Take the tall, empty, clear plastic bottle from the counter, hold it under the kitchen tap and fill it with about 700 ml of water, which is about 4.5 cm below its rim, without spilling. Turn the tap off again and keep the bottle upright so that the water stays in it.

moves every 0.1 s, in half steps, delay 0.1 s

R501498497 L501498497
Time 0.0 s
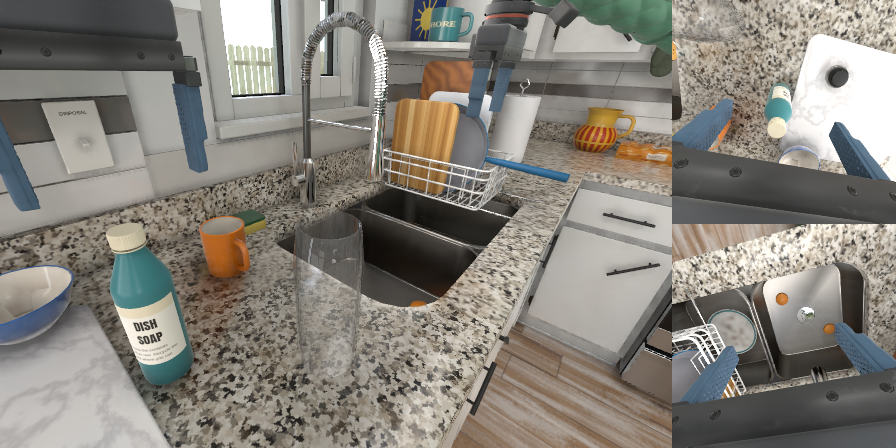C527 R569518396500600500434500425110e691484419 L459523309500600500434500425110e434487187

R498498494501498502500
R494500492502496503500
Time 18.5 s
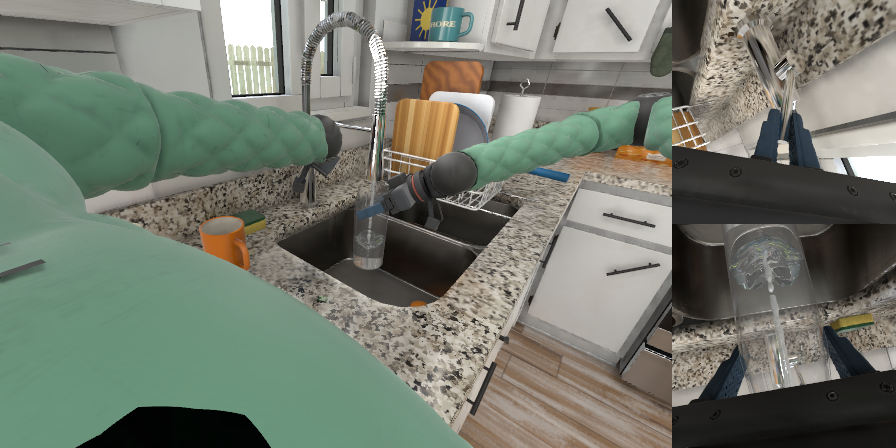C527 R522578421428556541451500413081e681521430 L485555442484544588419443513012e447507277

hold
hold
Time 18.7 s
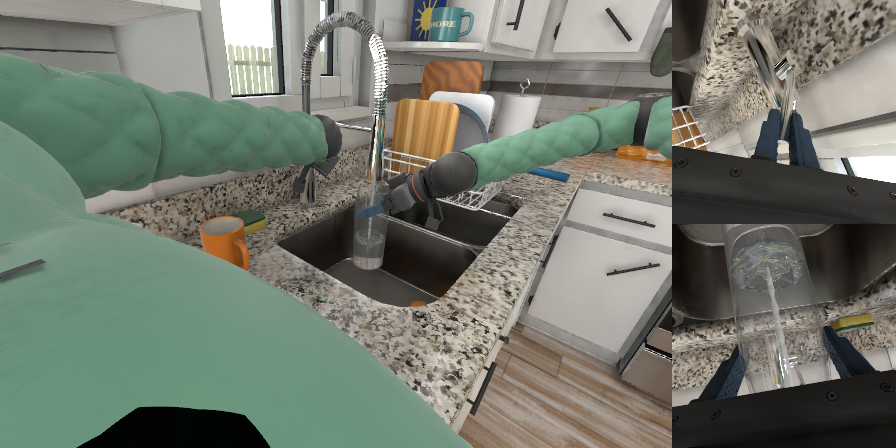C527 R522578421428556541451500413081e681521430 L485555442484544588419443513012e447507277

hold
hold
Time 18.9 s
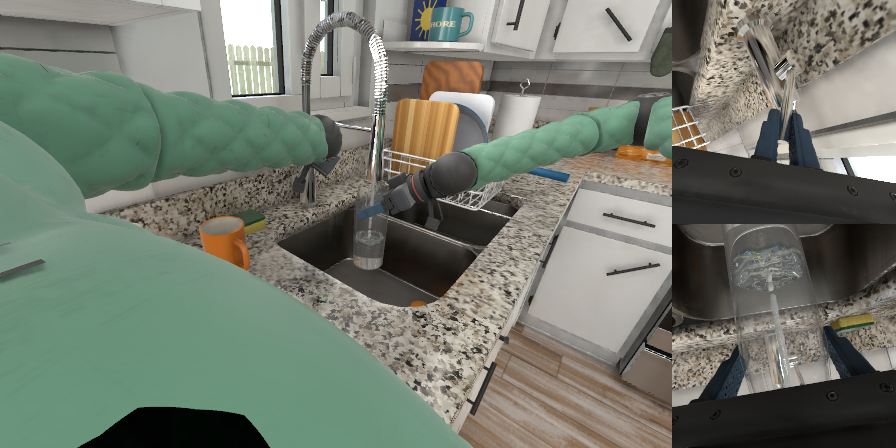C527 R522578421428556541451500413081e681521430 L485555442484544588419443513012e447507277

hold
hold
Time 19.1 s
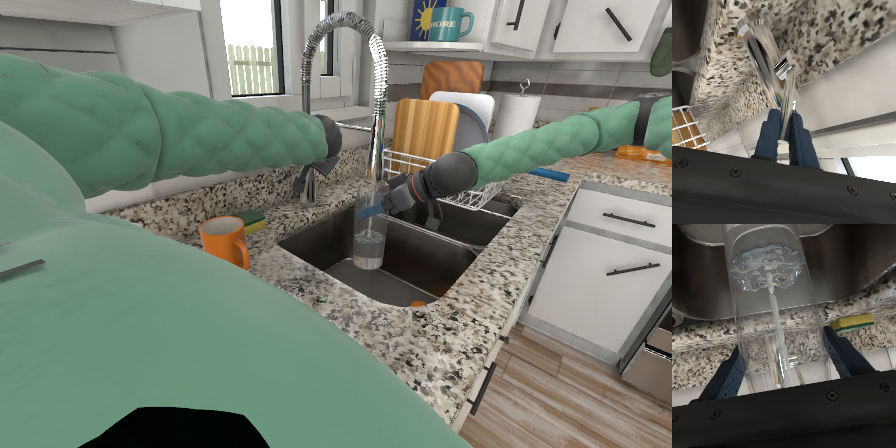C527 R522578421428556541451500413081e681521430 L485555442484544588419443513012e447507277

hold
hold
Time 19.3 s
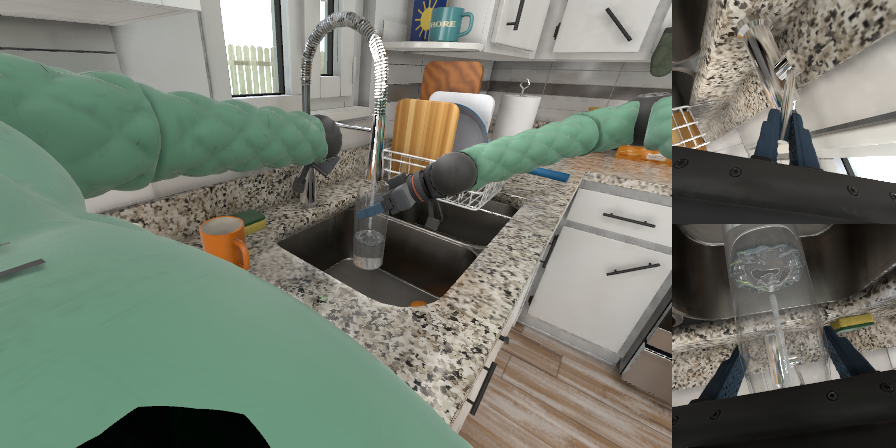C527 R522578421428556541451500413081e681521430 L485555442484544588419443513012e447507277

hold
hold
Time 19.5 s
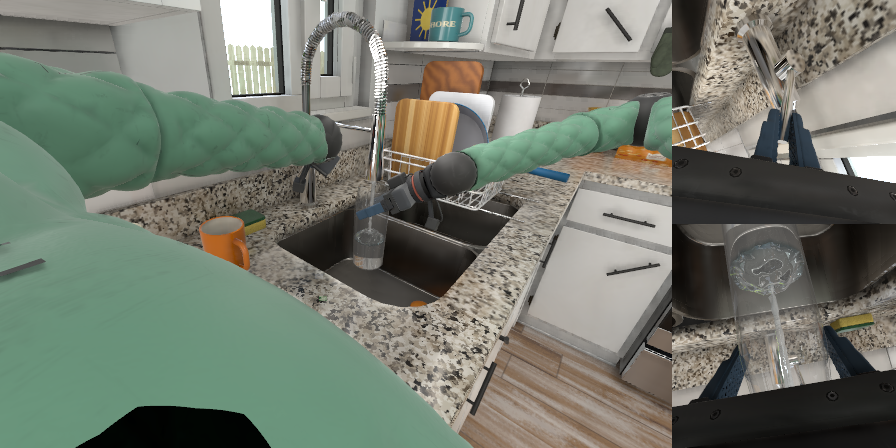C527 R522578421428556541451500413081e681521430 L485555442484544588419443513012e447507277

hold
hold
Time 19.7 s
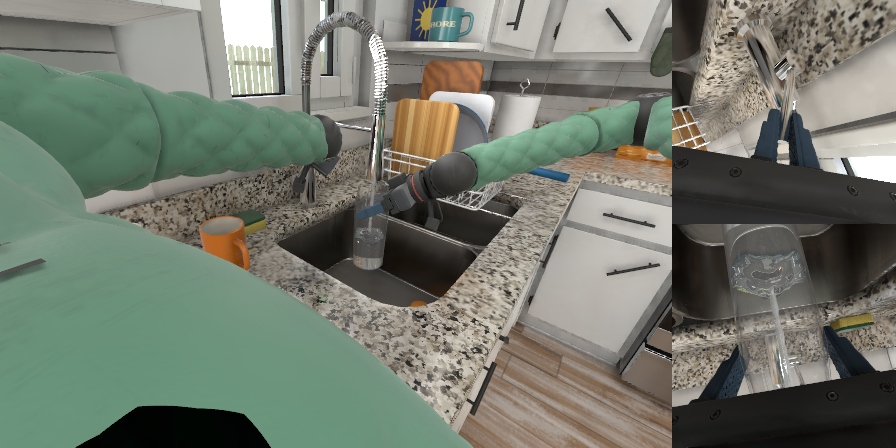C527 R522578421428556541451500413081e681521430 L485555442484544588419443513012e447507277

hold
hold
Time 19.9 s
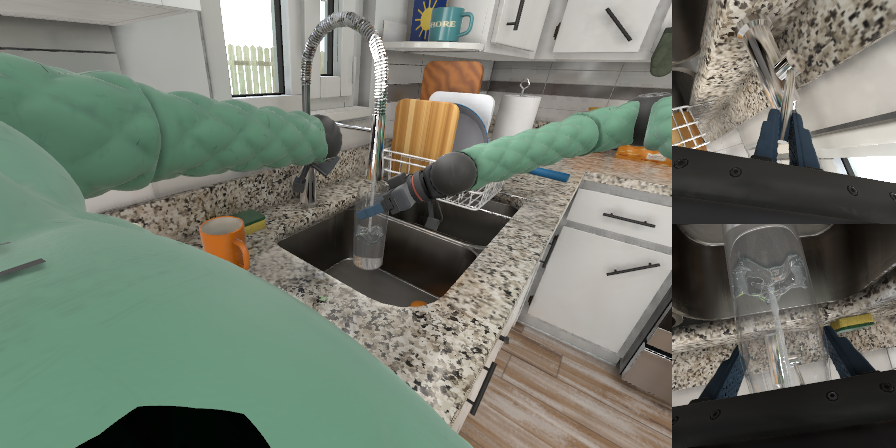C527 R522578421428556541451500413081e681521430 L485555442484544588419443513012e447507277

hold
hold
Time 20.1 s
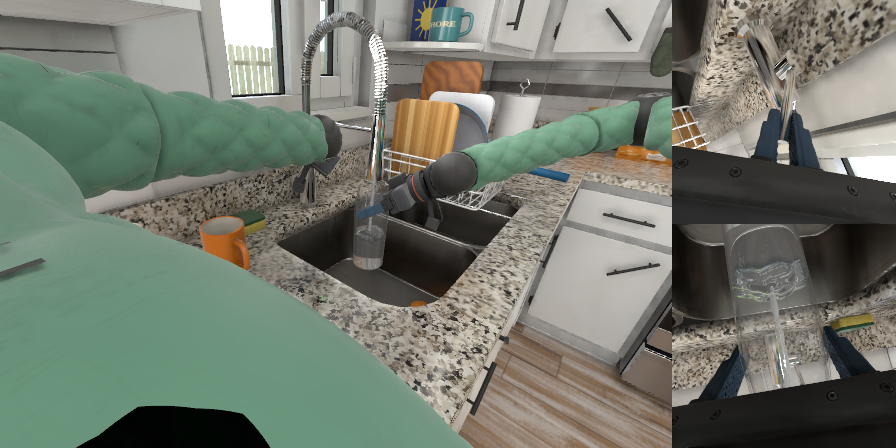C527 R522578421428556541451500413081e681521430 L485555442484544588419443513012e447507277

hold
hold
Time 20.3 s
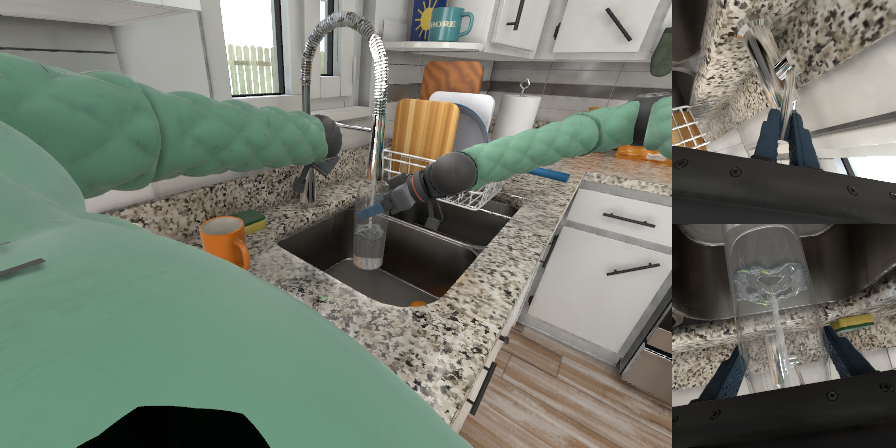C527 R522578421428556541451500413081e681521430 L485555442484544588419443513012e447507277

hold
hold
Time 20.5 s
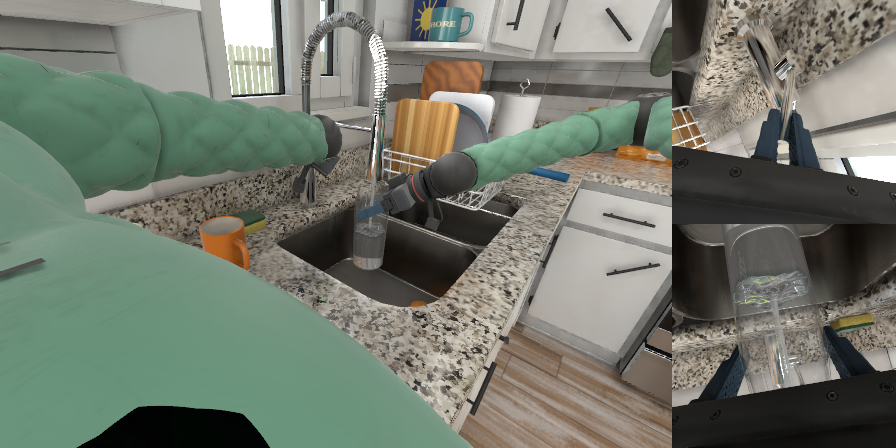C527 R522578421428556541451500413081e681521430 L485555442484544588419443513012e447507277

hold
hold
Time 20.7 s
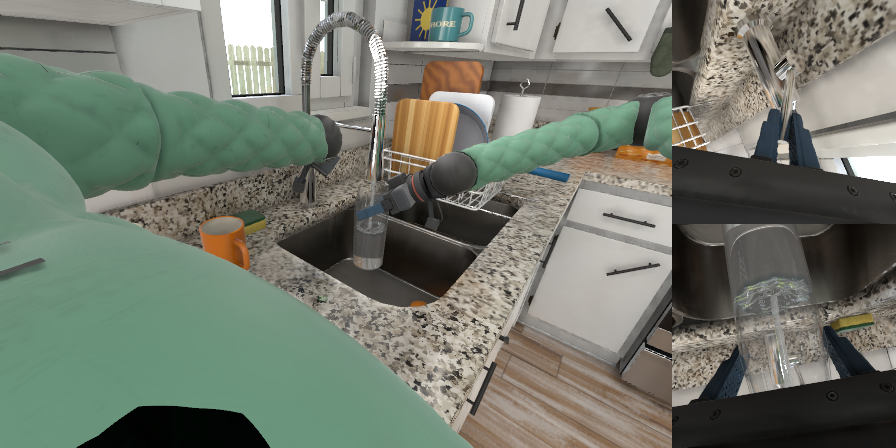C527 R522578421428556541451500413081e681521430 L485555442484544588419443513012e447507277

hold
hold
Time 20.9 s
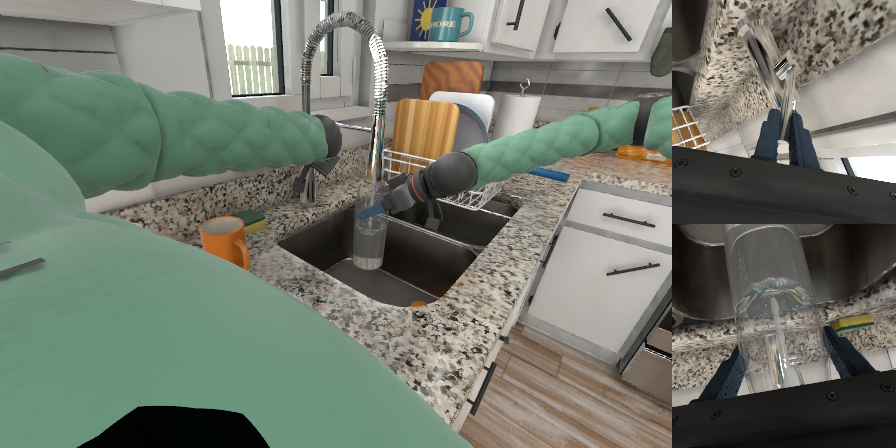C527 R522578421428556541451500413081e681521430 L485555442484544588419443513012e447507277

hold
hold
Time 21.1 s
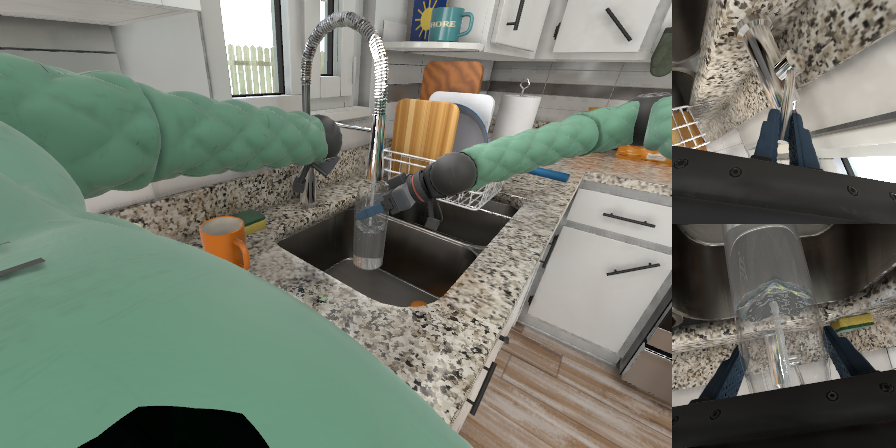C527 R522578421428556541451500413081e681521430 L485555442484544588419443513012e447507277

hold
hold
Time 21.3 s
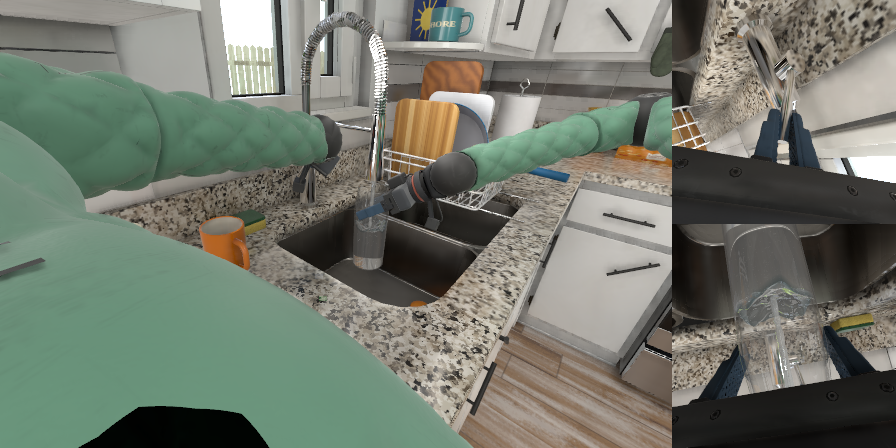C527 R522578421428556541451500413081e681521430 L485555442484544588419443513012e447507277

hold
hold
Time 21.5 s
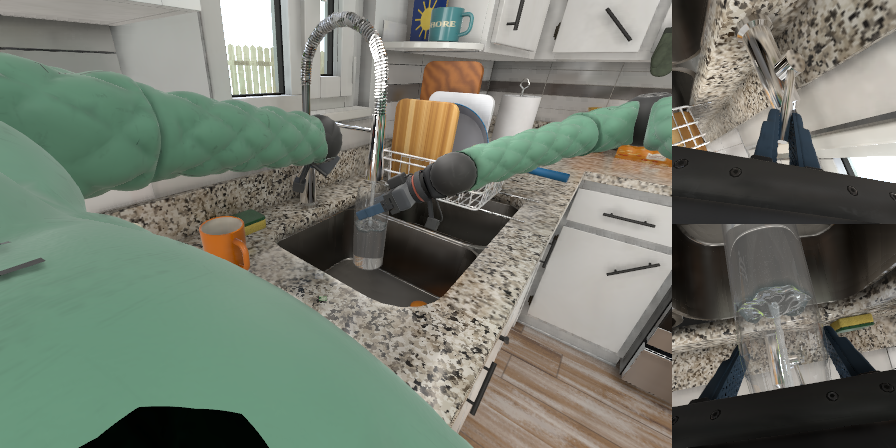C527 R522578421428556541451500413081e681521430 L485555442484544588419443513012e447507277

hold
hold
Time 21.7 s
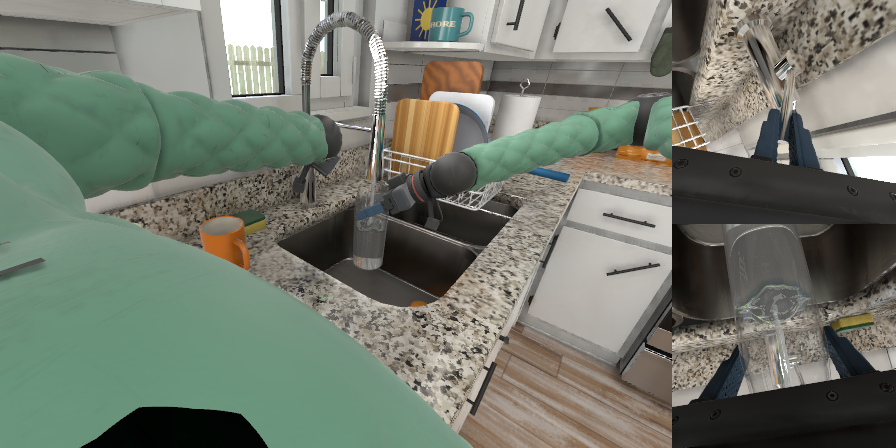C527 R522578421428556541451500413081e681521430 L485555442484544588419443513012e447507277

hold
hold
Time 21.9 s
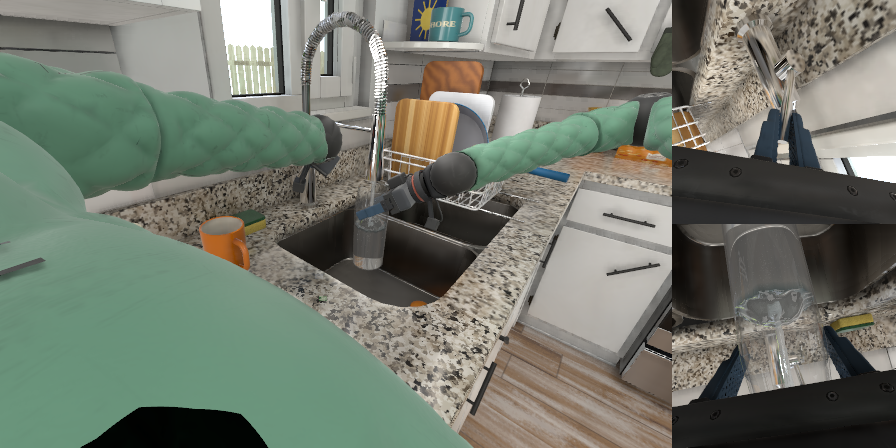C527 R522578421428556541451500413081e681521430 L485555442484544588419443513012e447507277

hold
hold
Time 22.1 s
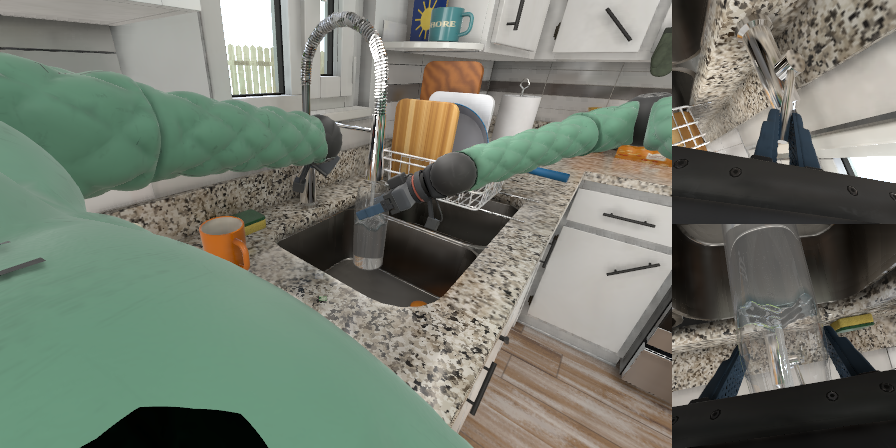C527 R522578421428556541451500413081e681521430 L485555442484544588419443513012e447507277

hold
hold
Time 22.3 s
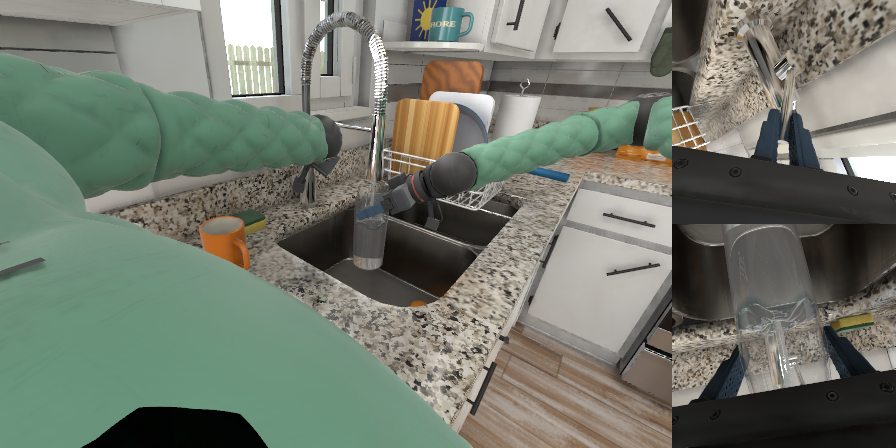C527 R522578421428556541451500413081e681521430 L485555442484544588419443513012e447507277

hold
hold
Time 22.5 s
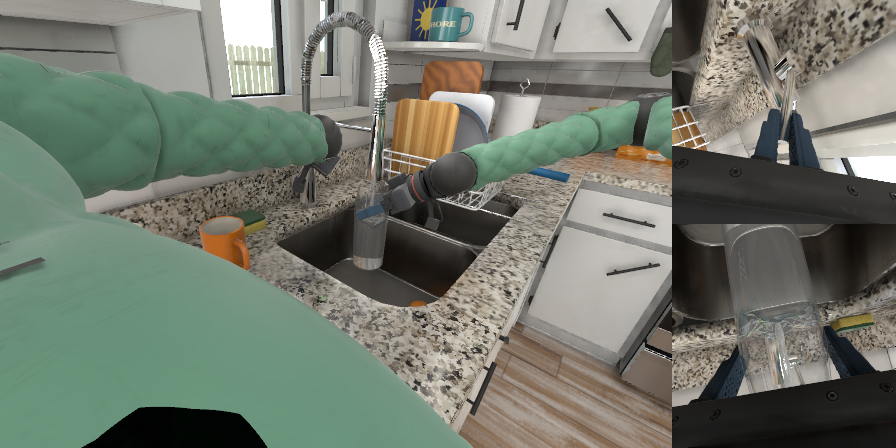C527 R522578421428556541451500413081e681521430 L485555442484544588419443513012e447507277

hold
hold
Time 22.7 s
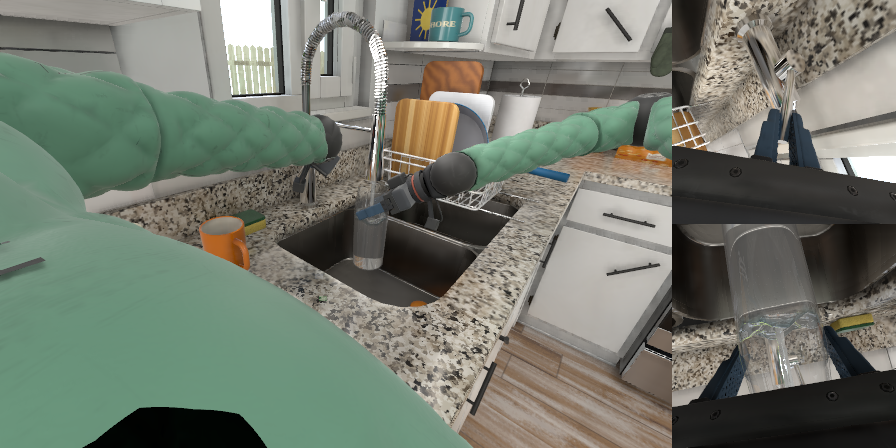C527 R522578421428556541451500413081e681521430 L485555442484544588419443513012e447507277

hold
hold
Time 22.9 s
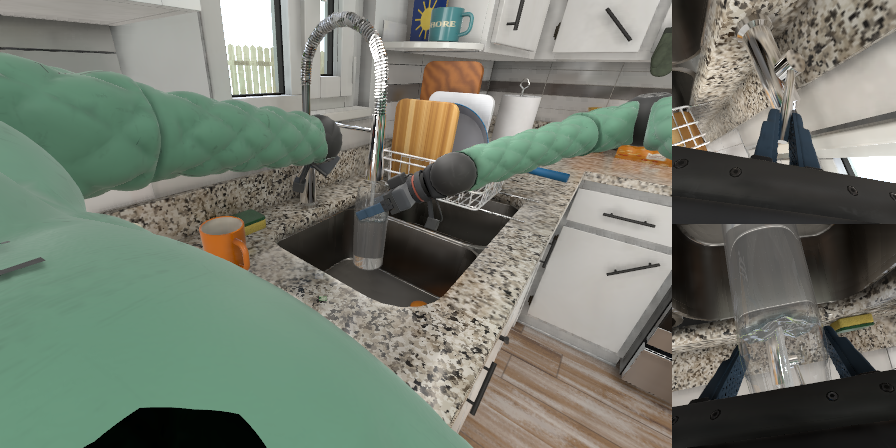C527 R522578421428556541451500413081e681521430 L485555442484544588419443513012e447507277

hold
hold
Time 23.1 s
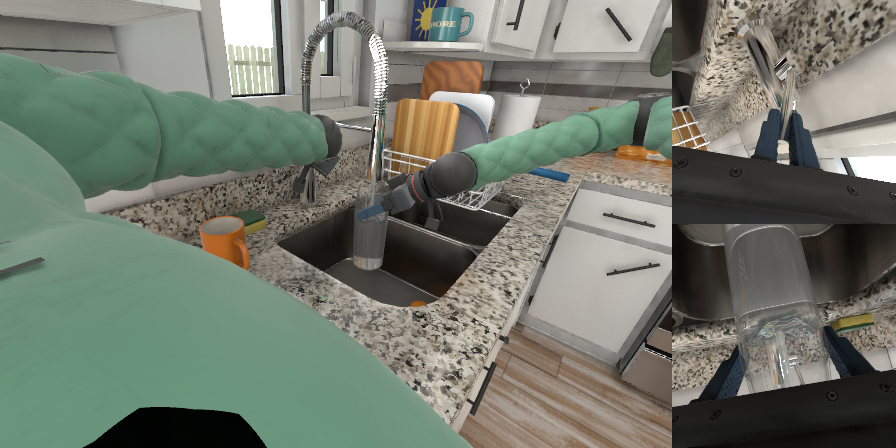C527 R522578421428556541451500413081e681521430 L485555442484544588419443513012e447507277

hold
L499496498501498502500
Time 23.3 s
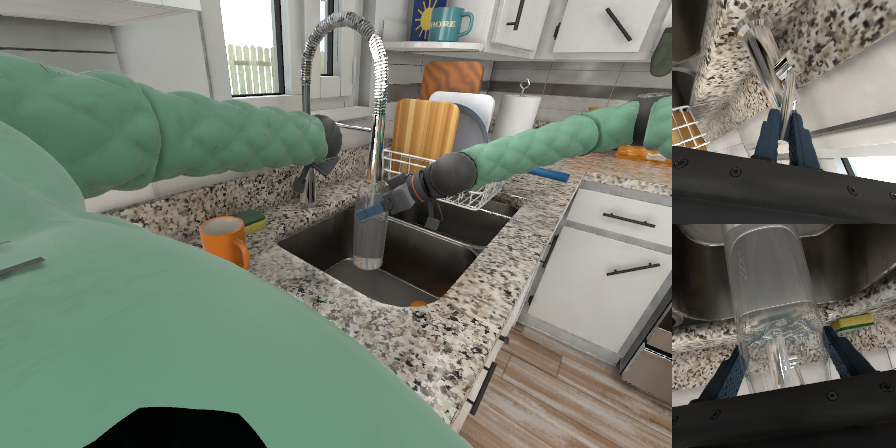C527 R522578421428556541451500413081e681521430 L485555442484544588419443513012e447507277

hold
L497494499501496497500
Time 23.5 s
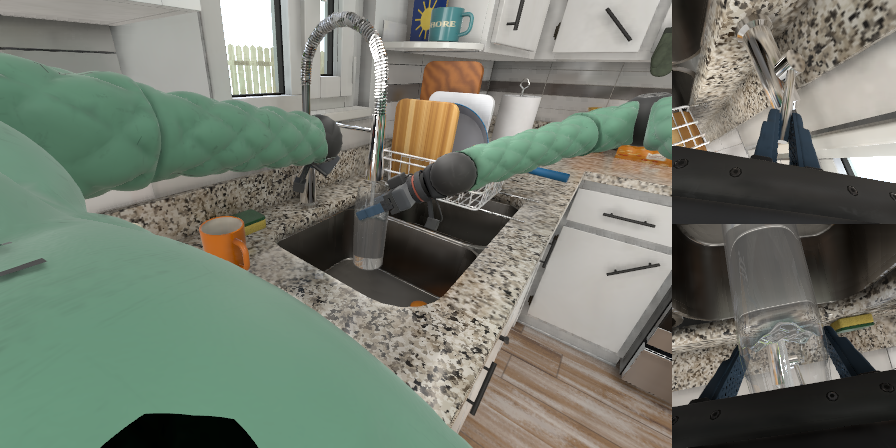C527 R522578421428556541451500413081e681521430 L485555442484544588419443513012e447507277

L494492502501494490500
L491488504501492483500
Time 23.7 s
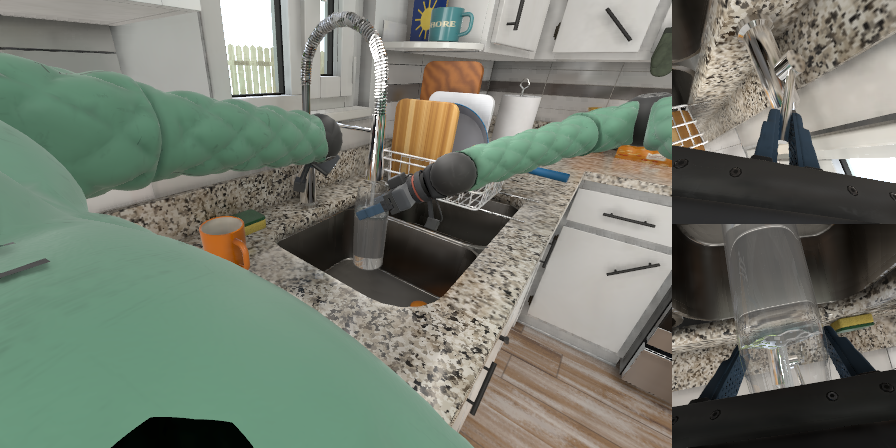C527 R522578421428556541451500413081e681521430 L485554442483545588417445512012e447507277

L487486509500488476500
L483484511500486471500
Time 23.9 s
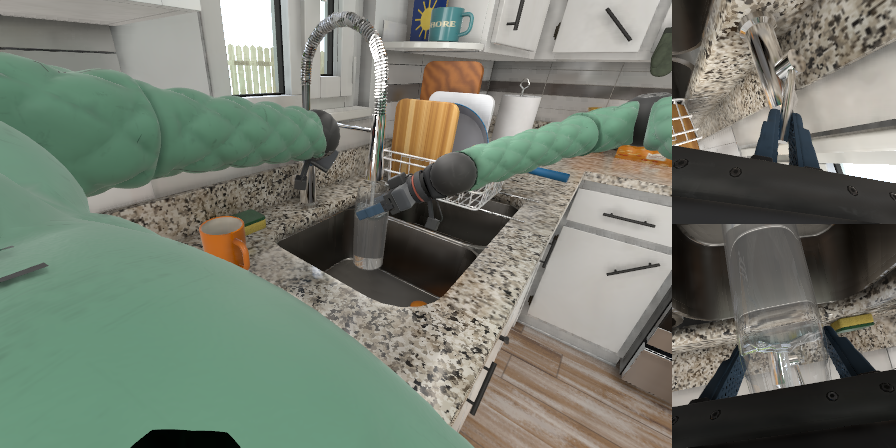C527 R522578421428556541451500413081e681521430 L484554443485547587413452510012e447507277

L483484511502486470500
L480484513502484470500e510520522
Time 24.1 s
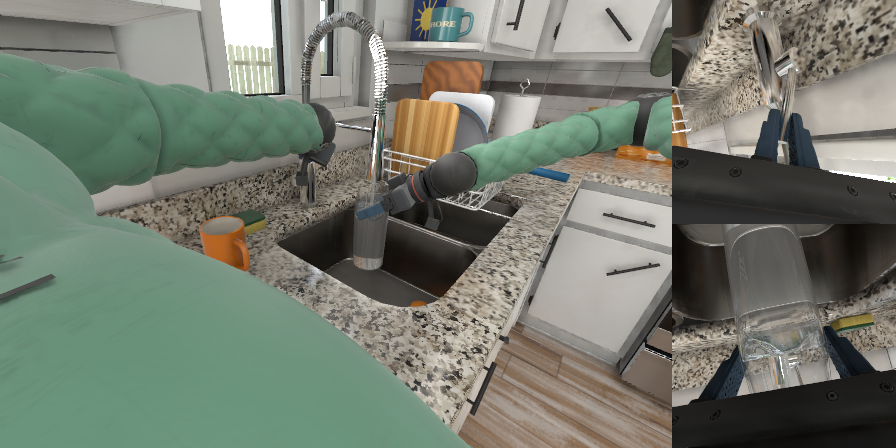C527 R522578421428556541451500413081e681521430 L482552445486550586406466505012e447509278

L480486513500484471500e511514519
L478488514500486471500e512516525
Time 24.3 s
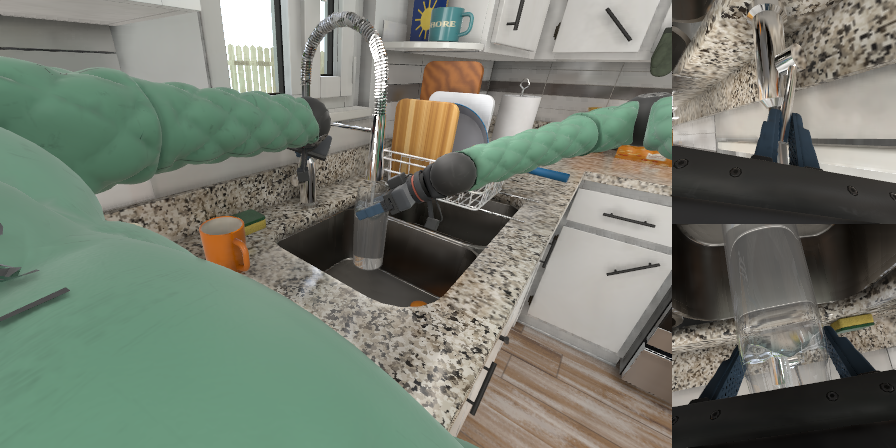C527 R522578421428556541451500413081e681521430 L480551446487552584403477500012e448509279

L477490513498486472500
L477492513498486475500
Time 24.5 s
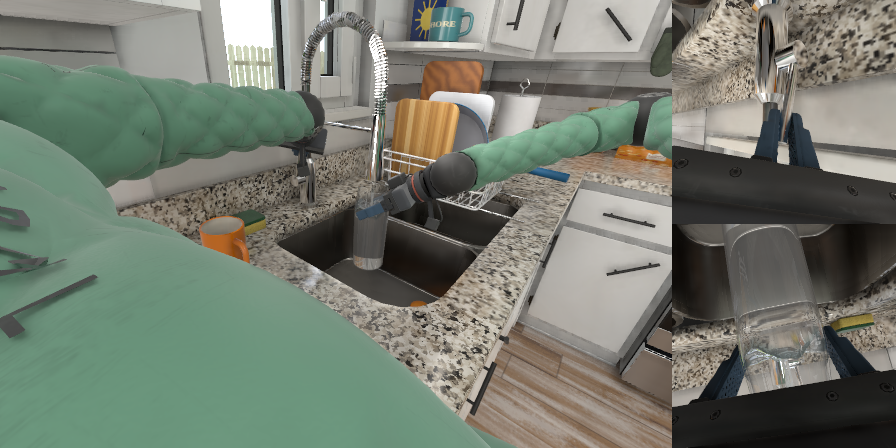C527 R522578421428556541451500413081e681521430 L478550448490555583401488496012e448510280

L479494512498488479500
L482496509498490482500
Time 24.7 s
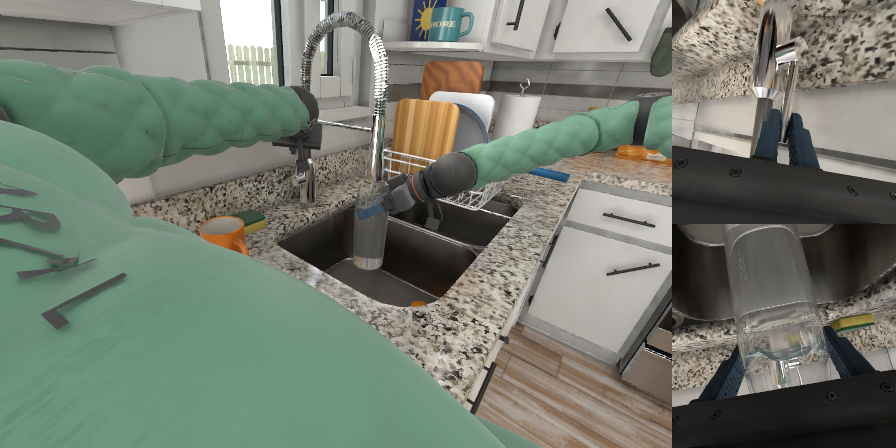C527 R522578421428556541451500413081e681521430 L477550449491557582400494492012e448510281

L486496507499490488500
L489496505502492492500
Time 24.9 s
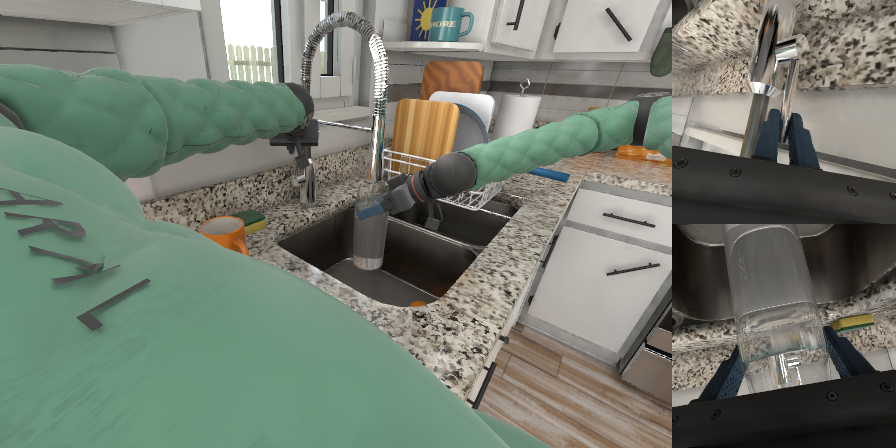C527 R522578421428556541451500413081e681521430 L475550451492558581401501489012e449511282

hold
L494496499500498500500
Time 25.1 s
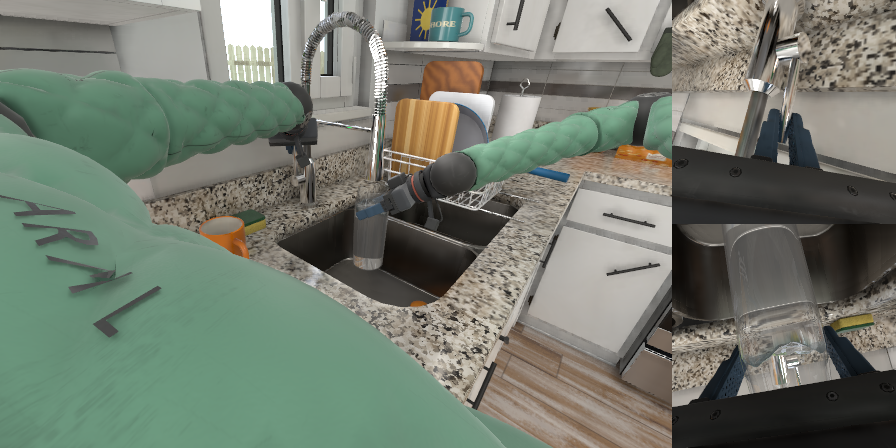C527 R522578421428556541451500413081e681521430 L475550451492558581401504487012e449512283

hold
hold
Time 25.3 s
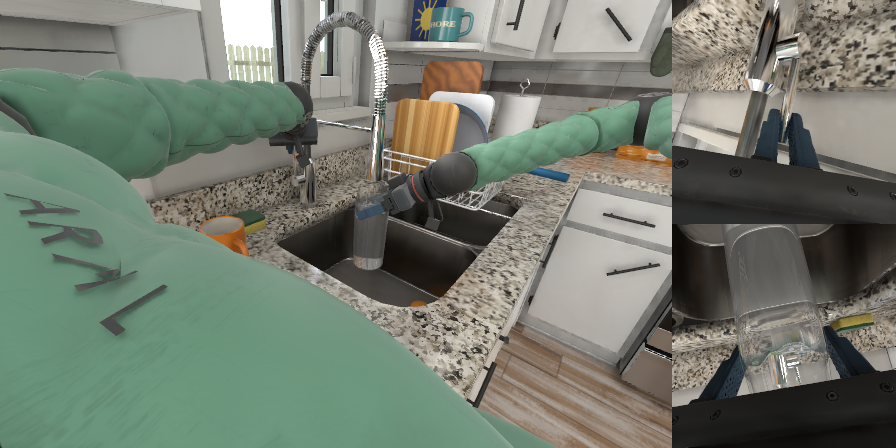C527 R522578421428556541451500413081e681521430 L475550451491559580401503487012e449512283

L501496497500500500500
hold
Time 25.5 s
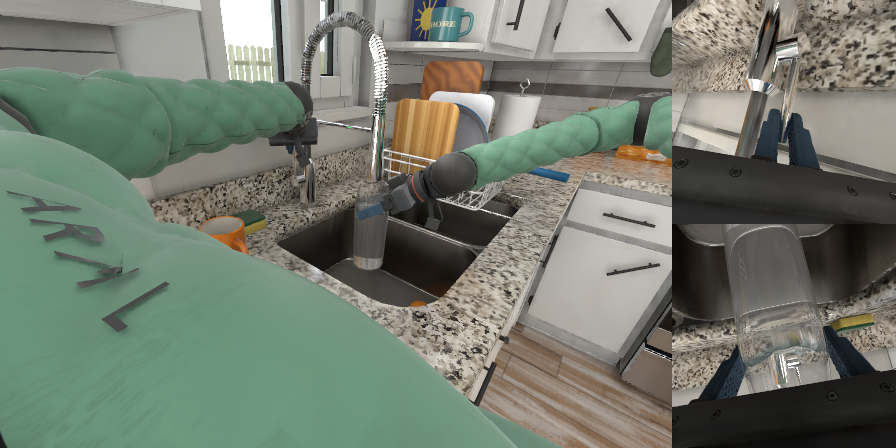C527 R522578421428556541451500413081e681521430 L475550451491559580401503487012e449512283

hold
hold
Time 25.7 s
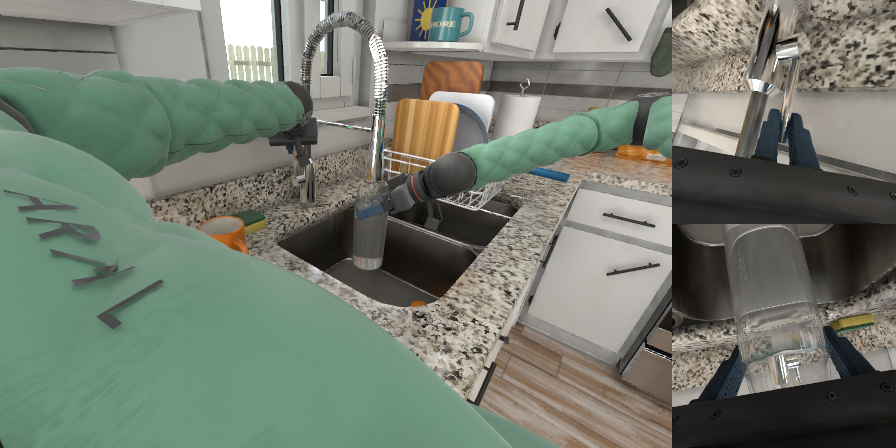C527 R521578421428556541451500413081e681521430 L475550451491559580401503487012e449512283

L502496496
hold
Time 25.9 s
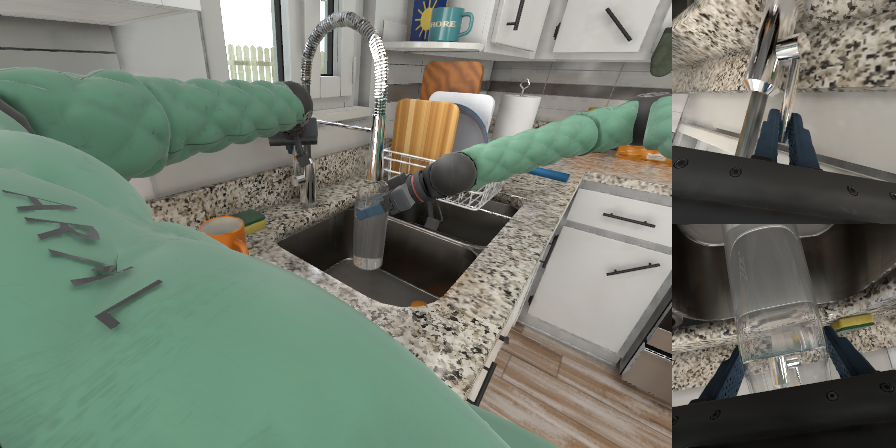C527 R522578421428556541451500413081e681521430 L475550451491559580401503487012e449512283

hold
hold
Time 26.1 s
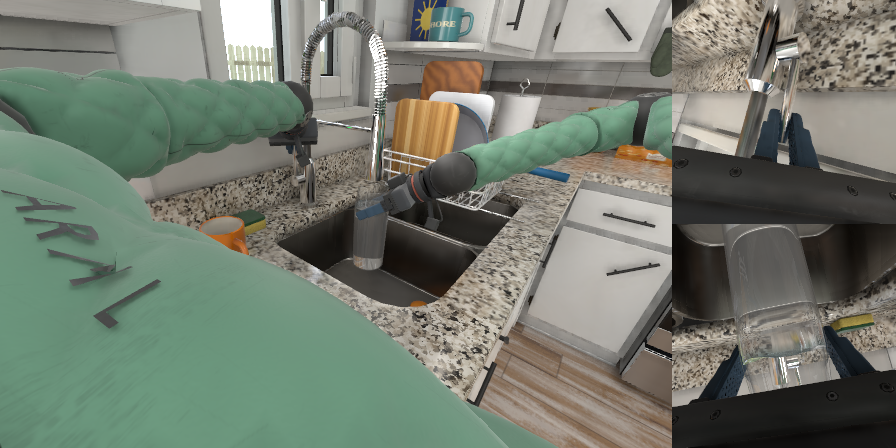C527 R522578421428556541451500413081e681521430 L475550451491559580401503487012e449512283

R501492494 L502496496500500500518
R502492489
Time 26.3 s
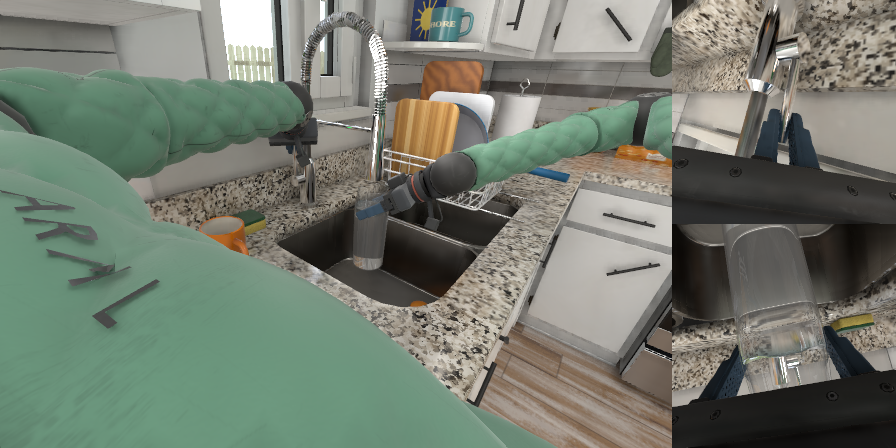C527 R522578421428556541451500413081e681521430 L475550451491559580401503487012e449512283

R504492478500496500500
R506494462500494500500
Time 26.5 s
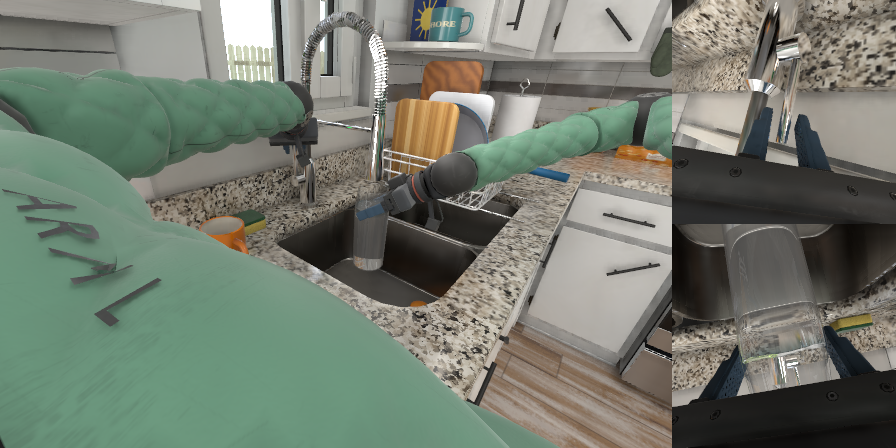C527 R522578419427556540452500412081e681521430 L475550451491559580401503487030e450512283

R508492447501492502500
R513486429501486502500
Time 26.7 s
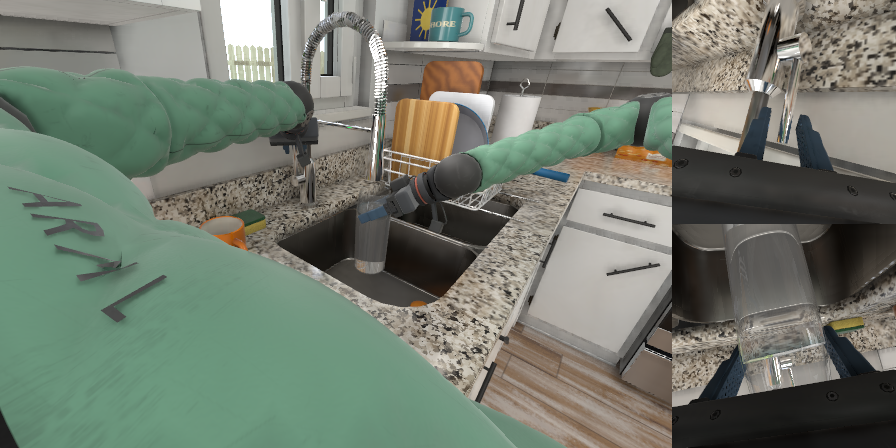C527 R523578414426556538454500411081e681522429 L475550451491559580401503487030e449512283

R515482418500482500500 L498496494
R513466419500480500500e500488500 L498496487e506512513
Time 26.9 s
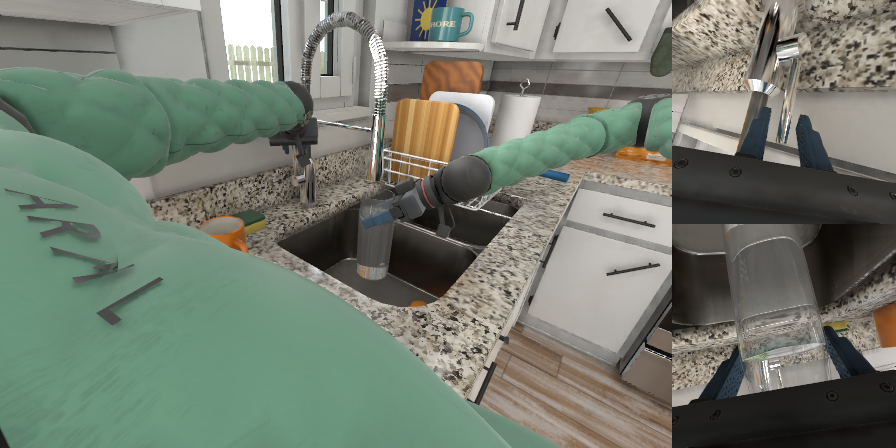C527 R524577407424556534459500409081e682522429 L475550451491559580401503487030e449512283

R510448426501476502500e506478498 L498496475503500501505e497512495
R508426437503472501500e517472493 L501494451502502503500e483508475
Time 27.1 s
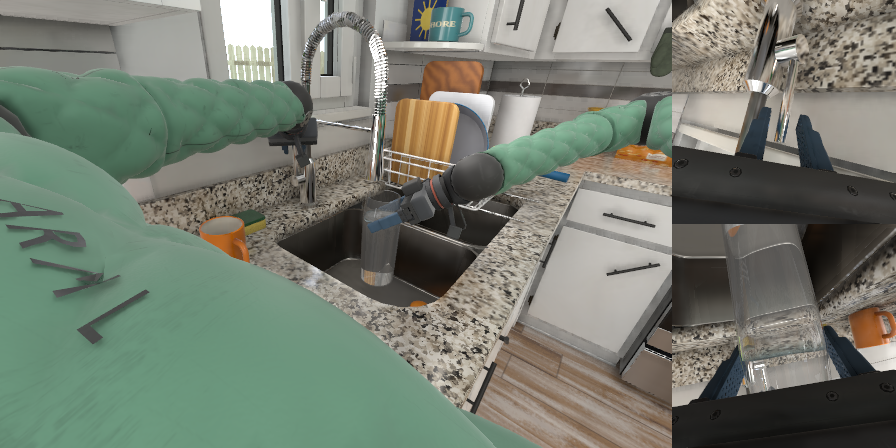C527 R525574399422556528466500406081e683521429 L475550450491559580401503487030e449512282

R506410448503468501500e523466492 L508490425502502506522e474502455
R504402452501466502500e522462490 L510488404e468500437
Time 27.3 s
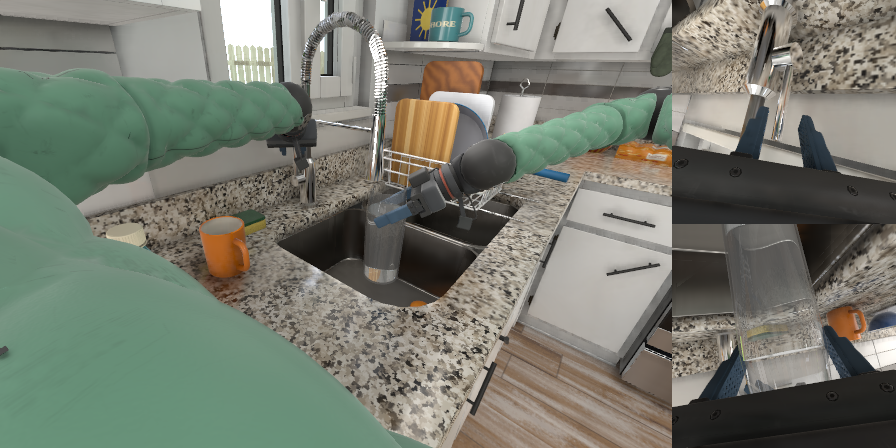C527 R526566393420557519477500403081e685518428 L475550444491558581401501488045e446511278

R502404453501468502500e516464492 L513488397501502502513e466502431
R495414446502468503500e498464497 L512490403e470502431
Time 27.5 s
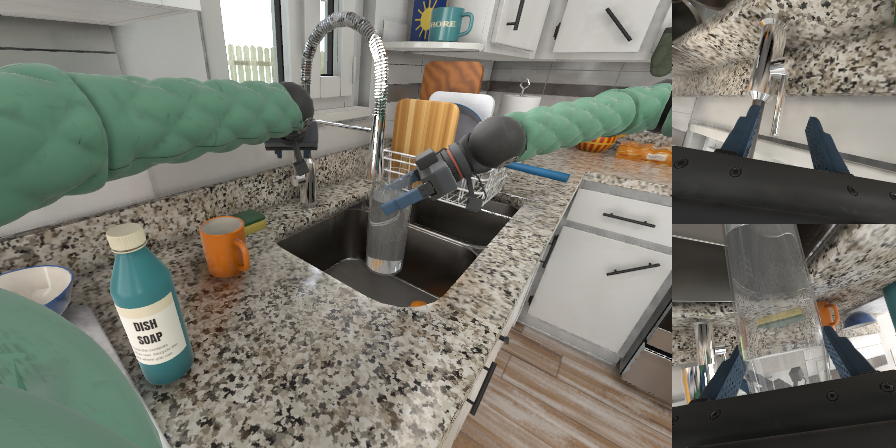C527 R526554386418557506492499400081e689511426 L476548430490557581401500488065e440510265

R485434438502468503500 L510492418500500500505e478504450
R474454426501466502500 L509494441e485502464
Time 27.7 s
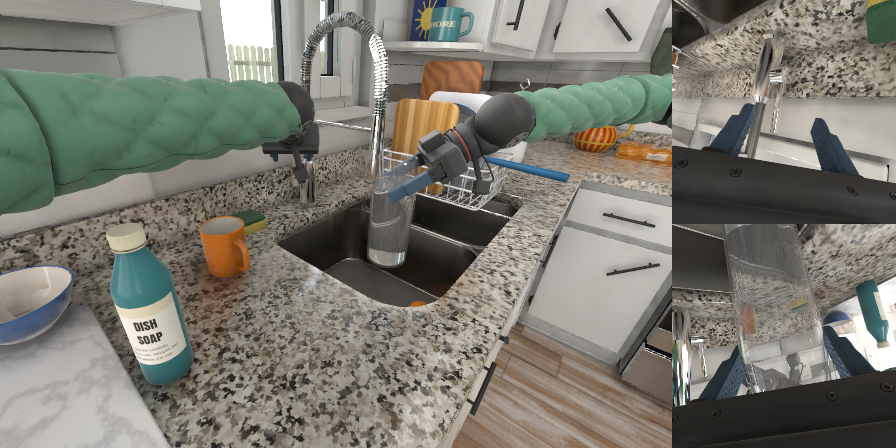C527 R525547380417556496504500400081e687507426 L477548421490557582401500488070e437510258

R465474415501466502500 L505496465
R458486408501466502500 L502498482
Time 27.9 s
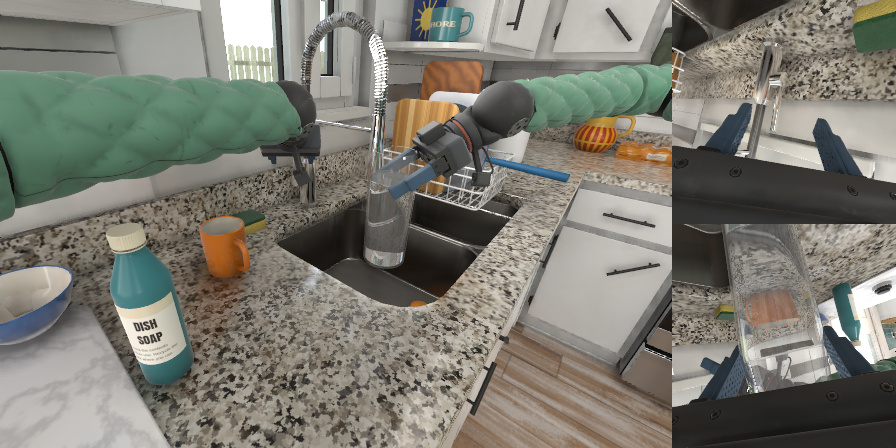C527 R521545371418556486517500401081e681504428 L478548417490557582401500488070e436510255

R457492404501468502500e405470516
R458494401501468502500e398470513
